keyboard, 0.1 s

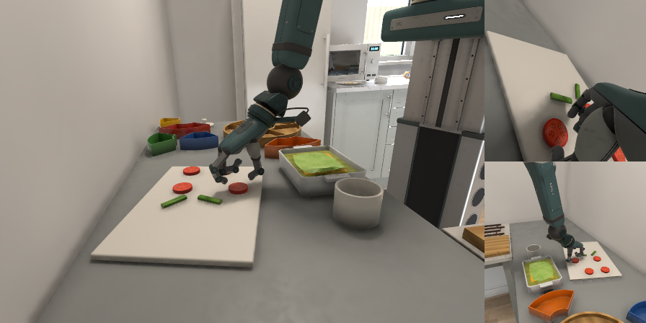R -20 256 545, -6 100 -3, -90 -6 -42, 31, tips 15 15 108, 16 79 108, 6 44 74. Base. Camera 283, -2 36 93, 100 4 0

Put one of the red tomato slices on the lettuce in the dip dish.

> f5 i1 l1
